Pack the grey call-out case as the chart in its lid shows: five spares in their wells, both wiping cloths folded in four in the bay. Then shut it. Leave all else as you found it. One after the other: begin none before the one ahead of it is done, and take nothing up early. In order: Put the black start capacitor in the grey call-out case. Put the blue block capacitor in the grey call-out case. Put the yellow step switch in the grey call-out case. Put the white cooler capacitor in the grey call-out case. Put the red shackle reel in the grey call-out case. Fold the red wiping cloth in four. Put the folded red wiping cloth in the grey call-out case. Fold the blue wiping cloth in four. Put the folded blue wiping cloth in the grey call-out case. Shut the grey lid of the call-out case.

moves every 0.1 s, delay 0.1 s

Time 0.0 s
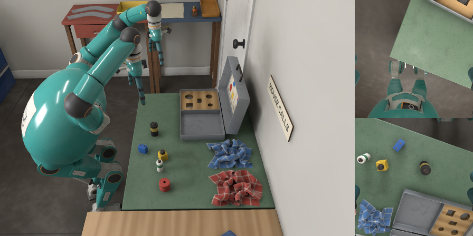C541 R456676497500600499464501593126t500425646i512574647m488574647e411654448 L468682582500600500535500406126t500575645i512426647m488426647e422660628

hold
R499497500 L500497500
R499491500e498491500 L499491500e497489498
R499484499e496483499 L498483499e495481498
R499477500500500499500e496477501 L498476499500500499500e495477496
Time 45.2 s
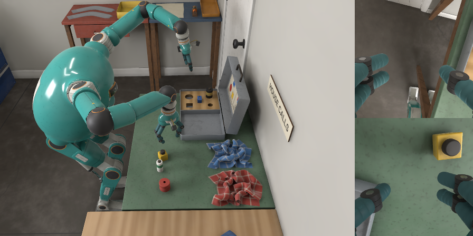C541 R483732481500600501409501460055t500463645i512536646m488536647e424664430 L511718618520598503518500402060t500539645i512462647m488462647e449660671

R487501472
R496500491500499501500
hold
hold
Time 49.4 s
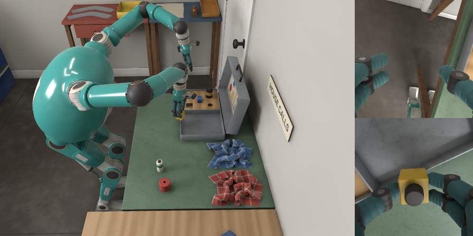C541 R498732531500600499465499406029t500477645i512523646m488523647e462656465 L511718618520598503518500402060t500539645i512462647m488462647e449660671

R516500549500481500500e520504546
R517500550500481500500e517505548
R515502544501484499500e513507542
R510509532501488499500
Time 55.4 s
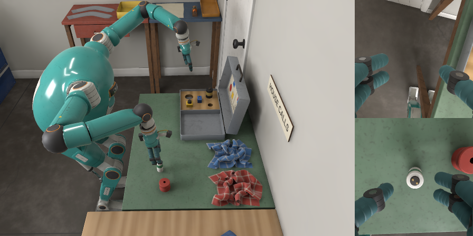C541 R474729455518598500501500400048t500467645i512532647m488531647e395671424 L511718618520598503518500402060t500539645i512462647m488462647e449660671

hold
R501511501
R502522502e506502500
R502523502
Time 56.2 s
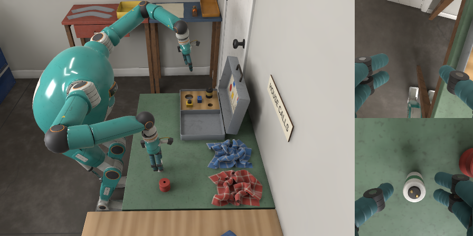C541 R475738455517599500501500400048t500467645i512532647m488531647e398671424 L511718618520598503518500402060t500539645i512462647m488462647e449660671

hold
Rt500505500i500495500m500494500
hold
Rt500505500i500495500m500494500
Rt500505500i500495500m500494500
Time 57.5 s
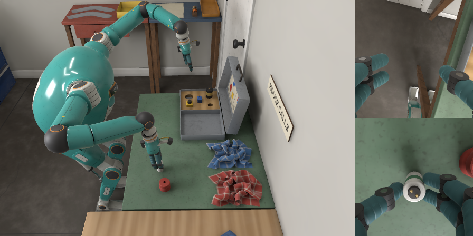C541 R475738455517599500501500400020t500480646i512518647m488517648e397671424 L511718618520598503518500402060t500539645i512462647m488462647e449659671

Ri500495500
Rt500503499i500499499m500498499
Rt500508497i500497498m500494498
Rt500513495i500493497m500491497
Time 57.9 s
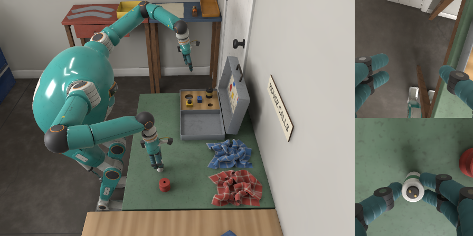C541 R475738455517599500501500400020t500478646i512515647m488516647e397671424 L511718618520598503518500402060t500539645i512462647m488462647e449659671

Rt500514495i500490497m500489497
Rt500509497i500493498m500492498
R500493500
R500480501m500492497
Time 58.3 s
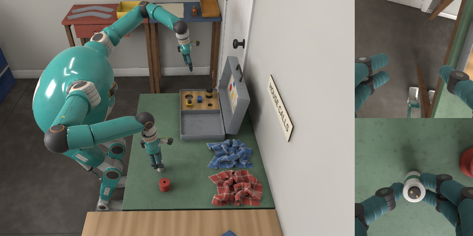C541 R474738455517599500501500400017t500481645i512515647m488515647e397671424 L511718618520598503518500402060t500539645i512462647m488462647e449659671

R505474508500499500500
R512478521500497500500
R519486533500495500500
R524494541499494500500
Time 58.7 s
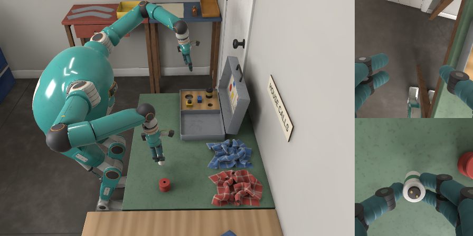C541 R477730460517598500503500400017t500481645i512515647m488515647e401670424 L511718618520598503518500402060t500539645i512462647m488462647e449659671

R526498545500494500500
R527500547500494500500
R527500547500493500500
R526500546500493500500e546487525
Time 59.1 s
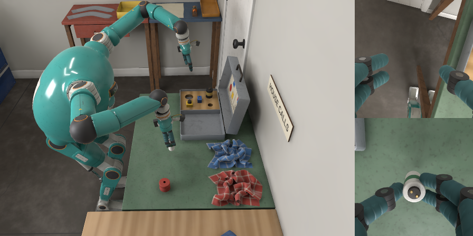C541 R490728481517599502513499401017t500481645i512515647m488515647e427663432 L511718618520598504518500402060t500539645i512462647m488462647e449659671

R526499546500493500500
R527498546500493499500
R527500546500494499500
R527500547501494499500
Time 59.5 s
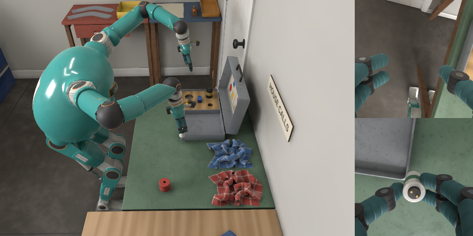C541 R502728501516599503524499403017t500481645i512515647m488515647e446659445 L511718618520598503518500402060t500539645i512462647m488462647e449660671

R526500546501493500500e534495537
R526499546500493500500e532496540
R526499546500493499500i500493497m500491497e529499541
R526500546500493499500t500510497i500492497
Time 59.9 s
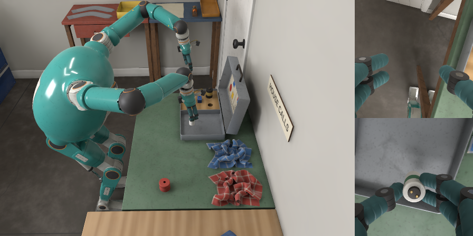C541 R512728519516599505532500405017t500481645i512515647m488515647e458658458 L511718618520598503518500402060t500539645i512462647m488462647e449659671

R527499546500493499500t500508498i500493498m500492497
R526499546501493500500t500509497i500493497
R526500547501493500500t500511496i500492497m500490496
R526500546500493499500t500512496i500491497
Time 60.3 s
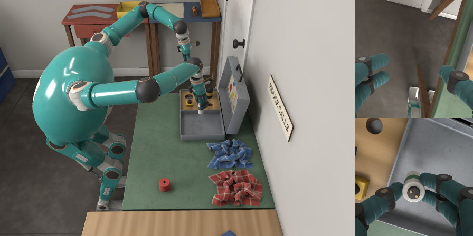C541 R525728542514599507543500410017t500480645i512514646m488515647e471661483 L511718618520598504518500402060t500539645i512462647m488462647e449660671

R523503541500494499500t500513496m500489496
R517508531500496499500
R511509519
R505505507501499499500t500510496i500492497m500491496
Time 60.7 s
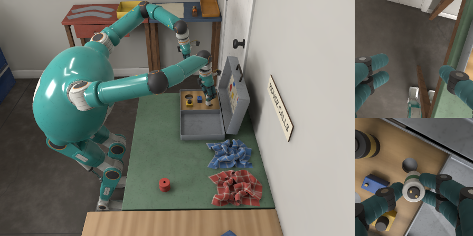C541 R534731558514599508550500413017t500481646i512514646m488515646e475667499 L511718618520598503518500402060t500539645i512462647m488462647e449660671

Rt500508497i500494498m500492497
hold
Rt500509497
R502501501499500500500
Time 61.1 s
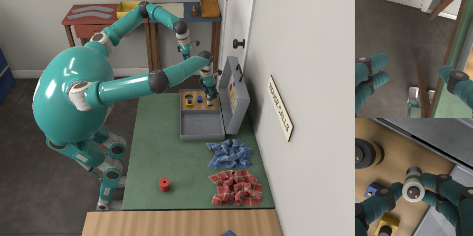C541 R535732558515599509551500414017t500480646i512514646m488515646e476667499 L511718618520598503518500402060t500539645i512462647m488462647e449660671

R505502503498500502500
R505504503499500503500
R503504502
R501503500
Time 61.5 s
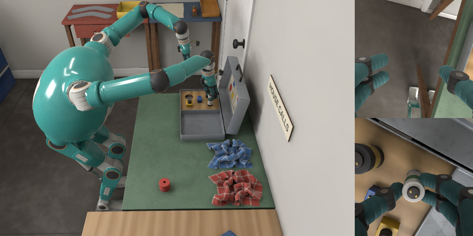C541 R537733559512599507550500414017t500480646i512514646m488515646e476669503 L511718618520598503518500402060t500539645i512462647m488462647e449660671

R500503500
R499503500
R499504500
R500505499
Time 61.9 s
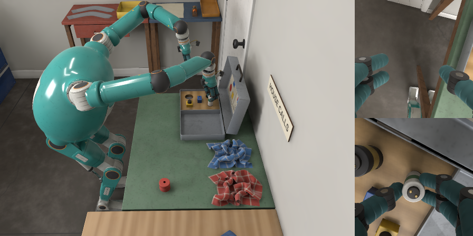C541 R537734559512599508551500414017t500480646i512514646m488515646e476670503 L511718618520598503518500402060t500539645i512462647m488462647e449660671

R501506499
R501507500
R500508501
R500507500
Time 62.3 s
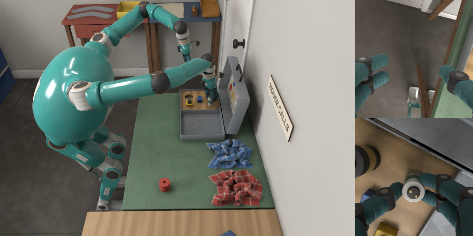C541 R537737559512599507550500414017t500480646i512514646m488515646e477671503 L511718618520598503518500402060t500539645i512462647m488462647e449660671

R500503500
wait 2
Rt500507498i500495498m500494498
Rt500502499i500498499m500498499
Rt500499500i500501500m500501500
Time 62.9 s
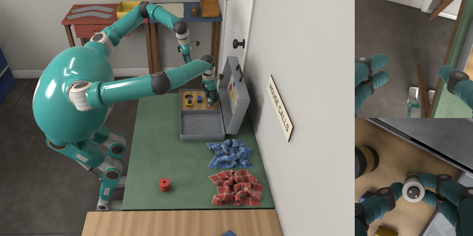C541 R537738559512599507551500414017t500480646i512514646m488515646e477672503 L511718618520598503518500402060t500539645i512462647m488462647e449660671

Rt500498500i500502500m500502500
Rt500497500i500503500m500503500
Rt500496500i500504500m500504500
Rt500496500i500508500m500507500
Rt500498500
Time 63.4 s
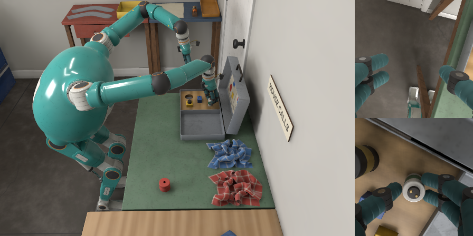C541 R537738559512599508551500414026t500476646i512518647m488519647e477672503 L511718618520598503518500402060t500539645i512462647m488462647e449660671

hold
hold
hold
hold
R497487494500501500500t500492500i500508500m500508500e497488495 L500500501e500499500
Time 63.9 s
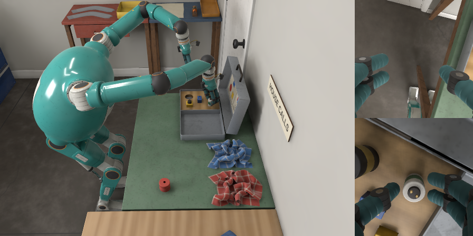C541 R537738559512599508551500414033t500474646i512524647m488524647e477672503 L511718618520598503518500402060t500539645i512462647m488462647e449660671

R493475485500503501500t500484500i500516500m500516500 L500500502e499500501
R487479470500507501500i500515500m500516500 L499499503e499502502
R482493457499510502500 L499500503
R480498451500512502500 L500500502
